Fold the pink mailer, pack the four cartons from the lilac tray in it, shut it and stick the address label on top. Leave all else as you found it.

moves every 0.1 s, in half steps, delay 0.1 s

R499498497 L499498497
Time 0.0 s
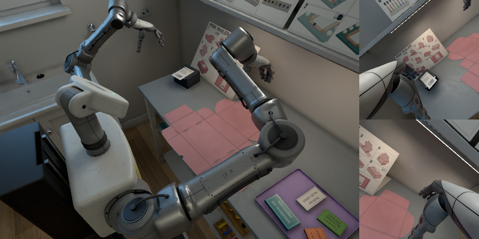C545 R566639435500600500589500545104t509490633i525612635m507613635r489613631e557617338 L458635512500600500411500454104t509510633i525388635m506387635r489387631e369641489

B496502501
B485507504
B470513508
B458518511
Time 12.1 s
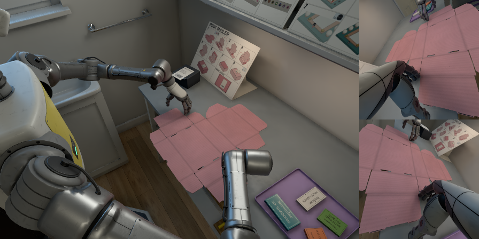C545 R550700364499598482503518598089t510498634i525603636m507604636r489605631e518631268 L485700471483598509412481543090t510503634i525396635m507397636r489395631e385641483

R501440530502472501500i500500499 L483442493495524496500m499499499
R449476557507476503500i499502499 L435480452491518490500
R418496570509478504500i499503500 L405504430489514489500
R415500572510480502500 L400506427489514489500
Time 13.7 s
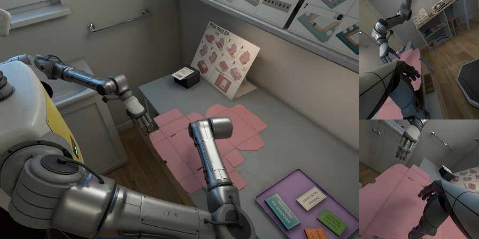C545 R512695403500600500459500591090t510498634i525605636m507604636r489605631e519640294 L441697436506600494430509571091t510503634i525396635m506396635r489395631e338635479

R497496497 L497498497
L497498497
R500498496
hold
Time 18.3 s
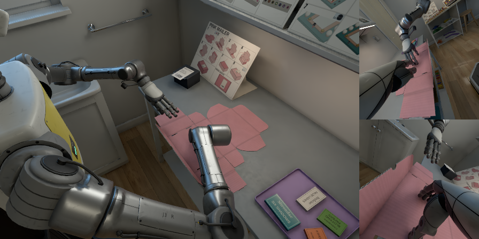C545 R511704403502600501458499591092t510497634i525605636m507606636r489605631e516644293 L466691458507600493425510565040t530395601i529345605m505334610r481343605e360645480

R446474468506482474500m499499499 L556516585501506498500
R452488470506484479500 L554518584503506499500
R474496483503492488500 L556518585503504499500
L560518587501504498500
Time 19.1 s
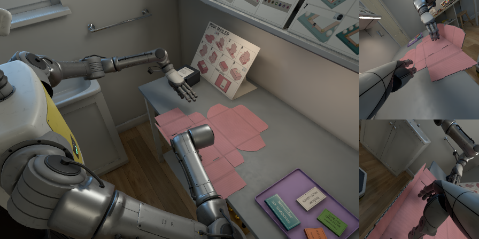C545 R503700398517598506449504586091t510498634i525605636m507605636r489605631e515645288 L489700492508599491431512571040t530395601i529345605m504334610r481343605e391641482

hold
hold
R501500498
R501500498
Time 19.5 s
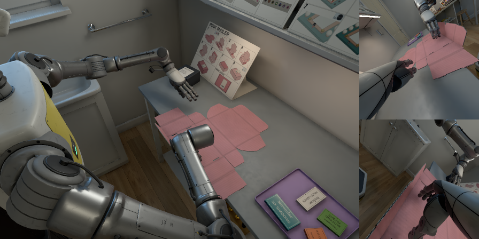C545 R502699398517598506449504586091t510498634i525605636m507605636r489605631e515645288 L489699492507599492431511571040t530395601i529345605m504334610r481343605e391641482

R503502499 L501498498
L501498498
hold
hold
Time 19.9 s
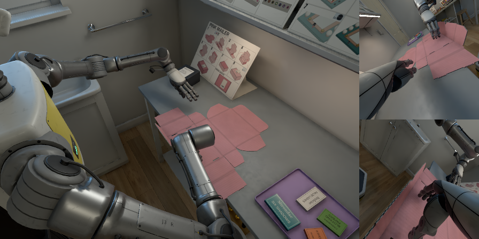C545 R503700398517598506449504586091t510498634i525605636m507605636r489605631e515645288 L489700493507599492431510571040t530395601i529345605m504334610r481343605e391641482

hold
R497512497505502493500 L506524496501502498500
R493524497508504486500 L510550496500504500500
R493530497507502488500 L513564494500504500500
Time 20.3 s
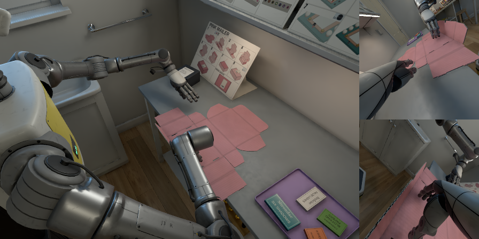C545 R502702398521597508450504587091t510498634i525605636m507605636r489605631e513648286 L490705492507599492432511572040t530395601i529345605m504334610r481343605e394643480

R497526497 L513556494500504500500
R500520496 L509536495
R501516498 L509514495503504499500
L526500474503512499500
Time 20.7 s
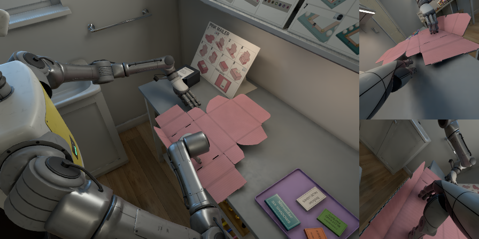C545 R502704398523597512450501586090t510498634i524603636m506604635r489605631e511650285 L492713491507599492434511574040t530395601i529345605m504334610r481343605e401645477

Ri501501499 L549498447502520501500
R503514497i501502499 L566498432500524500500
L569498431500524500500
Ri501503500 L568496428500526500500
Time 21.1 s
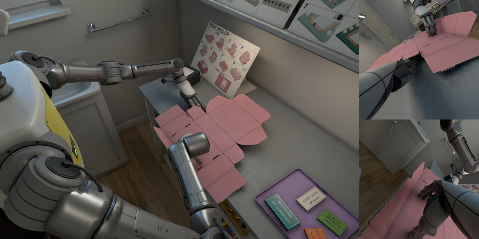C545 R502704398522597512450501586090t510498634i525603635m507604634r489605631e511651285 L504713479506599491446511584040t530395601i529345605m504334610r481343605e415644471

R505510498494502500500m500501502 L562496432502524501500
R519494506489506511500i501502500 L539496457502514501500i500500499
R537478515483510521500i500499500m500502502 L514494482
R553476528482516527500
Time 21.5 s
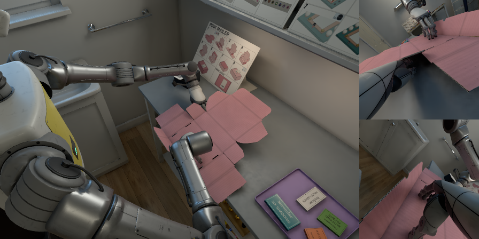C545 R505702399515599508452501588092t510498634i525606635m508606636r489605631e514647288 L513713470504599490456510589039t530395601i529345604m504334610r481343606e427641465

R556488533484518528500m499500501 L496496500
R543516522490514520500 L496492499r499499498
R526540510494508510500m497499501 L497486497i500501501r500500499
R514540502m496500501 L491468490
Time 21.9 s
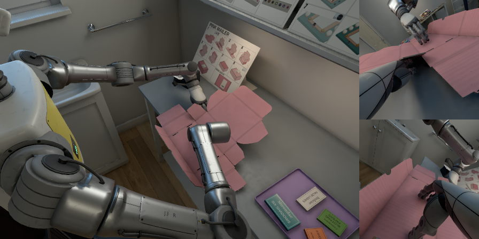C545 R512703405500600502459498591091t510498634i525605635m510605635r489605631e517643295 L513713470504600491455510589038t530395601i527349608m504334610r481343605e426641465

R509530499 L481450482i502497497r500500501
Rm496501502 L467448476i504495496
Rm495502502 L454456469i505495495e433510533
L447474466i506495495
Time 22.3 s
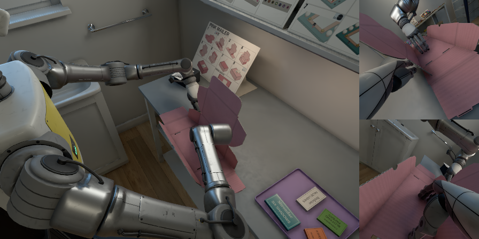C545 R513704405500600502460499591092t510496633i525605635m508603635r489605631e517644296 L507704466504600492455509589038t530395601i525347608m504334610r481343605e414644472

R504518495m495503502 L446488468i506495493
Rm495502502 L461496478
Rm495502502 Li508493491
Rt501504501 L495498491i509493491
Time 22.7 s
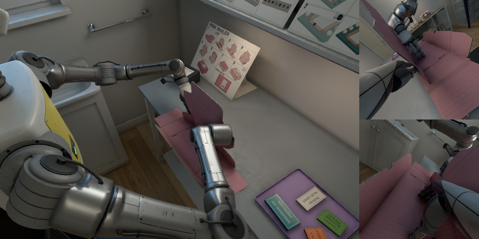C545 R513704405500600502459498591094t510495633i525605635m507605635r489605631e517644296 L500702462504600492454510588038t530395601i522348608m504334610r481343605e404646474

Rm495501502 L501500498i510493490
L516506530i511494491
Rt501504501 L531512567i512495491
L527524588501502498500i511497493
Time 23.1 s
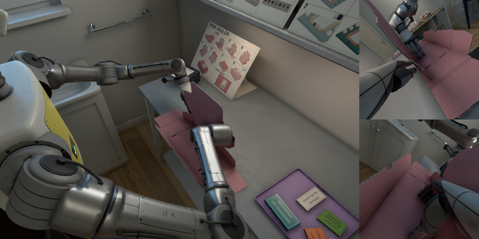C545 R513704405500600502460498591093t510497634i525605635m505607635r489605631e517644296 L503703469504599491455510589041t530395601i530343603m505334610r481343605e411644473

Rm497499502 L508534587501496498500i507500497
Rt501504500 L479534567502484501500i505500497
Rm498498502 L459524542504476501500i503501498
L448498511504482500500i496498496
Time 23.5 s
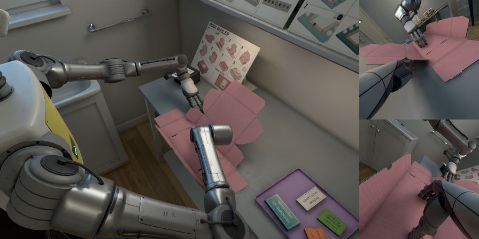C545 R513704405500600502460498591093t510497633i525605635m505607635r489605631e517644296 L501710483505600491446510584040t530395601i537344603m504334610r481343606e412642473

Rt501505501 L450468486503494499500i492500499
Rm498497502 L458452466500506500500i494499500
L467452454500512500500i496501502
Rm499497501 L480460442499512502500i498501502e471494512
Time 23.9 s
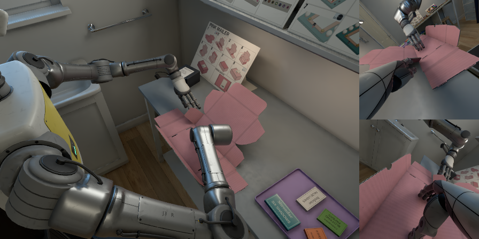C545 R513704405500600502460498591093t510497633i525605635m505606635r489605631e517644296 L492702477505600493447508584040t530395601i529345604m504334610r481343606e397644478

L492472434497508501500i498500501
Rt501506501 L513490430i499500501
Rm499496502 L529508434i501500500m502498498
L542526444
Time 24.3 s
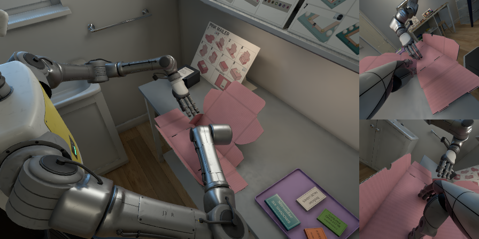C545 R513704405500600502460499592093t510497633i525605635m506606635r489605631e517644296 L493699464505600492450509586039t530395601i528345605m504335611r481343606e396646477

Rm499496502 L540534460m501498498
Rm499495502 L500518504m500500499r500504504
Rt501506501 L453498546m500501500r500500499
L417492555m499501501r500502502
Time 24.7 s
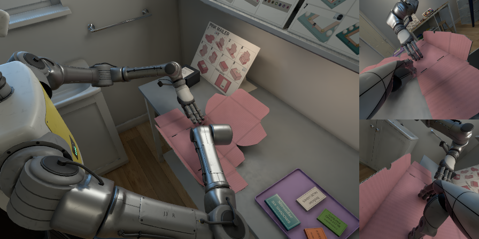C545 R513704405500600502460498592092t510497634i525605635m506607635r489605631e517644296 L494703463504600492450509586040t530395601i529345604m505334610r481346608e396647476

Rm499494501 L402496540r500498497
L397498525
L397500519
Rm499494502 L398502517
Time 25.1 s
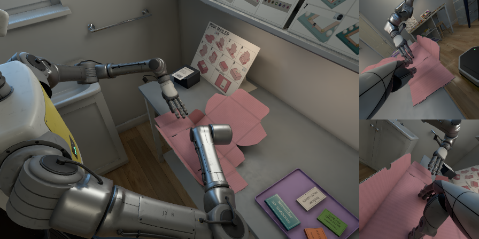C545 R513704405500600502460499592092t510497634i525605635m506606635r489605631e517644296 L473702470505600492450509586040t530395601i529345604m504334610r481344605e376646480

L397502519
Rt501507501m499493502 L397502519
L405500518
L440500510
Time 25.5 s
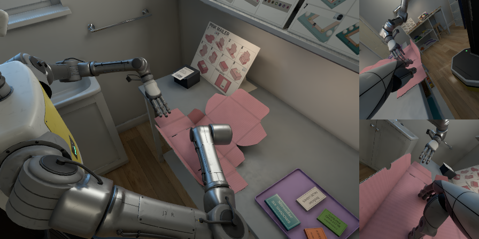C545 R513704405500600502460499592092t510497634i525605635m506606635r489605631e517644296 L451702474505600492450509586040t530395601i529345604m504334610r481344605e356642481

L478500502
Rm499493502
Rm500492502
Rt501507502 L496500494
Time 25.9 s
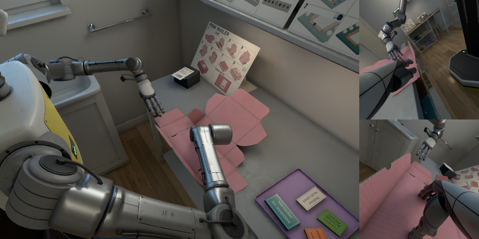C545 R513704405500600502460499592092t510498634i525605635m506606635r489605631e517644296 L449703474505600492450509586040t530395601i529345604m504334610r481344605e354641481

L467504474
Rm499492502 L434510450e431484489
Rt501506501 L418512437500498500500
Rt500504501i500497501m499497501 L423512434
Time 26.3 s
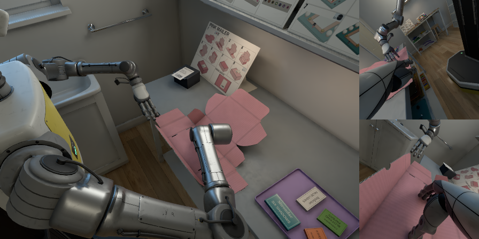C545 R513704405500600502460499592091t510498635i525605635m507605635r489605631e517644296 L437704466505600493449509586040t530395601i529345604m504334610r481344605e342638479

Rt500509501i499493501m500496500 L455514430
Rt500516501i499490501m500494500 L492514428
Rt500520501i499490501m500493500 L524514430
Rt500519501 L539512440
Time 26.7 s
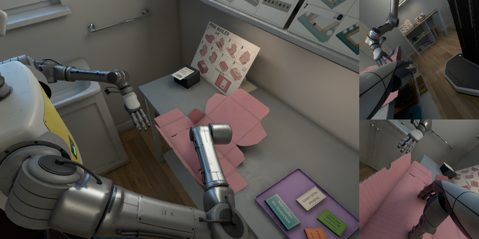C545 R514704405501600501460500592087t510500635i525601636m507605635r489605631e517643297 L433707452505600492449509585040t530395601i529345604m504334610r481344605e337641475

Rt500515501i500494501 L549498470
Rt500510501i500496501m500497501 L553484502500498500500
Rt499505500i500498500m500499501 L559476524
Rt499502500i500499500 L564476528r500500501
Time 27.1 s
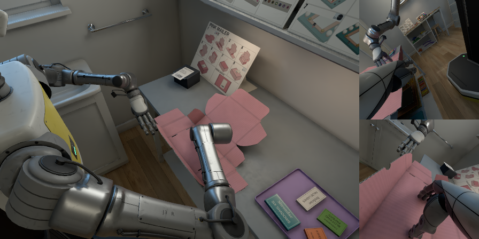C545 R514704405501600500460500592084t511502635i525601636m507603635r489605631e517643297 L444706450504600492448509585040t530395601i529345604m504334610r482344605e346645476

Rt499501500i500501500m500500501 L570480524
Rt499500500 L574484515r498499499
Rt499499500i500502500m500501501 L575492500
Rt499498499 L574502487r497500500
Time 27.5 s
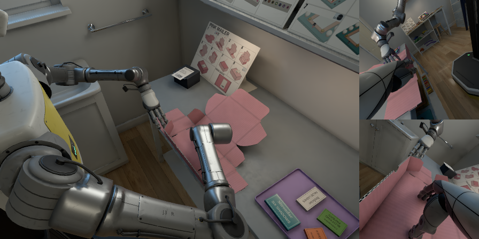C545 R514704405500600501460500592084t510502635i525600636m507602635r489605631e517643297 L459703454504600492448509585039t530395601i529345604m506335611r481344606e361647479

Ri500503499 L567510469r499499499
Rt499497499m500502500 L556514451
Rt499498499 L536520437m500499498r501500499
L515520441501500498500
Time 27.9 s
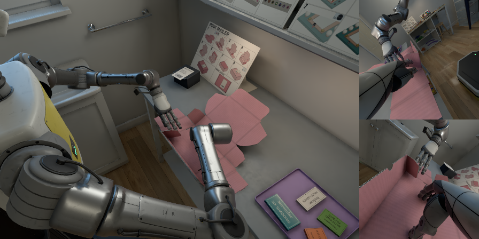C545 R514704405501600500460500592086t510501634i525603635m507602634r489605631e517643297 L471706445504600492448509585039t530395601i529345605m504335610r480343605e372653475

Ri500501500 L493504497
L475488561
L454486594m500500501
L436494591
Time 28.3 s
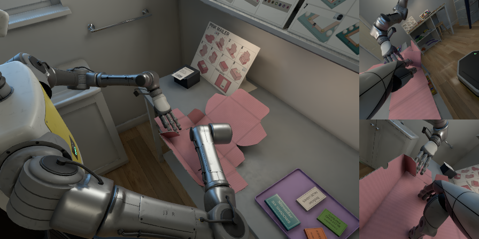C545 R514704405501600500460500592086t510501634i525604635m507603634r489605631e517643297 L466705453505600492448509585040t530395601i529345604m505334609r481344605e367650478

L425500584
L423502579
L423502579501498503500
L423504579
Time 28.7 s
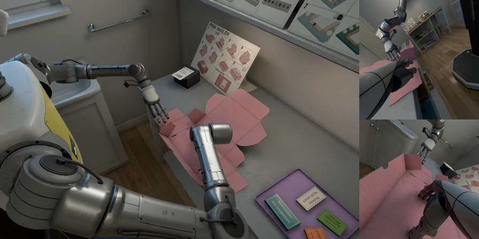C545 R514704405501600501460500592086t510501634i525604635m507603634r489605631e517644297 L450705470505600492448509585040t530395601i529345604m505334610r481344605e354642481

L424508577
L429518570
L453552548
L484582517
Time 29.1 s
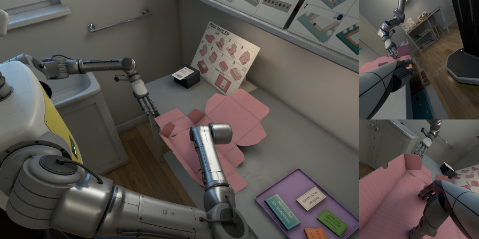C545 R514704405501600501460500592086t510501634i525604635m507603634r489605631e517644297 L436711484505600492447509585040t530395601i529345604m505334610r481344605e347639480

L521568470
L547530432502498501500
L552480420
L549448427r500501501
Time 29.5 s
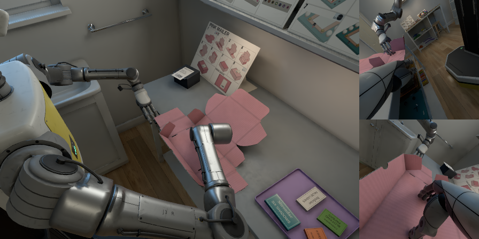C545 R514704405501600501460500592086t510501634i525603635m507603634r489605631e517643297 L443718474504600492447509584040t530395601i529345604m505334611r481344605e351646477

L556442458r500499500
L568454482r500499500
L574456482m500499498
L570452470
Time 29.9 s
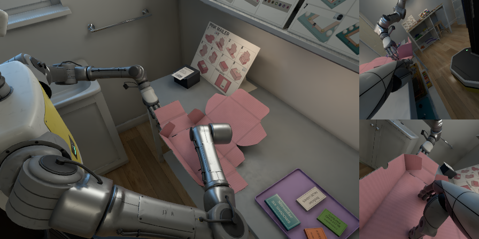C545 R514704405501600501460500592086t510501634i525603635m507602634r489605631e517643297 L456708468504600493447509584039t530395601i529345604m505336612r481343605e359645479

L560442464m499499498r500500499
L550434462m499498498
L545432458r499500500
L545436451
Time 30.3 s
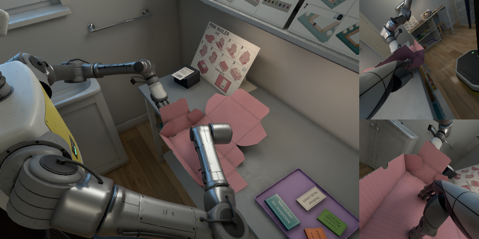C545 R514704405501600501460500592086t510501634i525603635m507602634r489605631e517644297 L467695461504600493447508584038t530395601i529345604m505337613r481343604e368644481

L548450440m499496495r500501501
L546468434m499496495
L529484455
L510488485m500497496
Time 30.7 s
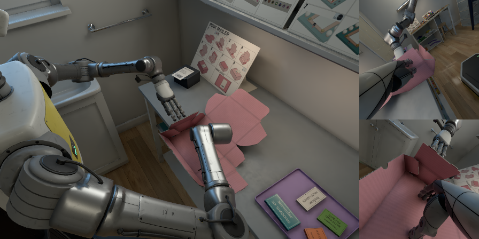C545 R514704405501600501460500592086t510501634i525603635m507603634r489605631e517643297 L475688450504600493447508584040t530395601i529345604m504334610r481344606e376645481

L499460513m500498497
L497424525
L505402515m500499499
L514402497
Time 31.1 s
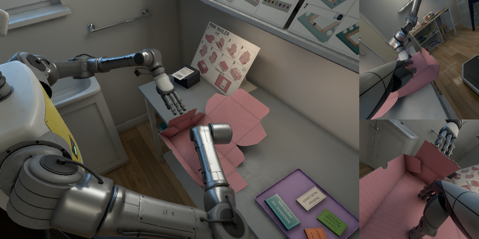C545 R514704405501600501460500592086t510501634i525603635m507603634r489605631e517644296 L476674453505600492447509584041t530395601i529345604m504332607r481344606e377638485

L512436492m500501502
Lm500502503
hold
hold
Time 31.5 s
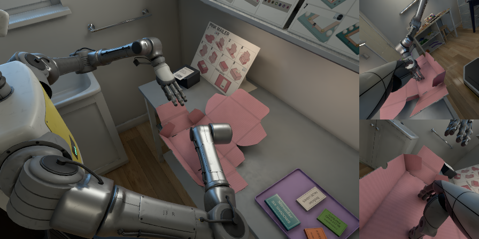C545 R514704405501600501460500592086t510501634i525604635m507603634r489605631e517643297 L477666452505600493447509584040t530395601i529345604m504334610r481344606e379635487

hold
hold
Lt498510510i499505506m501503503
Lt491540529i498515515m501512511r502506506
Lt484577535i497531525m502533521r504516514
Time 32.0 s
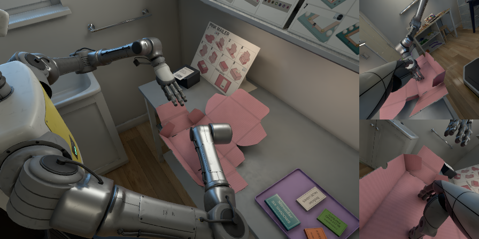C545 R514704405501600501460500592086t510501634i525604635m507603634r489605631e517643297 L477667452505600492447509584042t529400606i529348608m505336612r481344606e379635487

Lt482598522i497531522m502539520r506531521
Lt487575507m501534513r505528517
Lt493546496i499515507m500521505
Lt497519496m500512502r502515505
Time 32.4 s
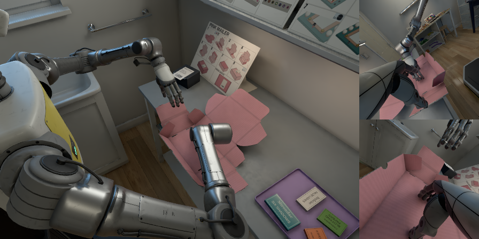C545 R514704405501600501460500592086t510501634i525604635m507603634r489605631e517643297 L477667452505600492447509584103t510498636i525380632m507379634r487375627e379635487

Lr501510503
R497514492 L507498494t500499500i500504501m500504500r501509502
R490496483497498501500 L535502467502498501500t501495501i500506501m500506500r500507501
R481478473497496501500 L566504438506494502500t501494501i500506501r500506500
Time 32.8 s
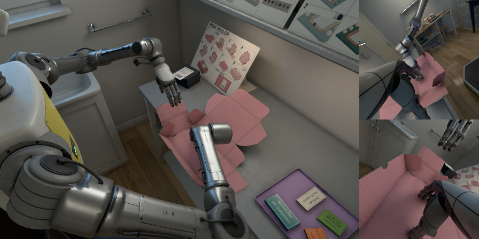C545 R513704405501600500460500592087t510500634i525604635m506604634r489605631e517643295 L478667451504600493447509584104t509508634i525389635m506388635r489388631e382636486

R471484471500490500500t500499500i500499500m500499501r500499500 L583504421507492505500t501495500i500505500m500505500r500505500
R466502473501486498500t500498500i500501500m500500501 L585502418507492503500t500498500i500501500m500501500r500503500
R460518475501484498500i500501500 L583504417506492502500t500485501i499508501m500505500r500502500
R463518479501484498500i500501500m500501500 L581512423506492502500t500500499i500501500m500502500
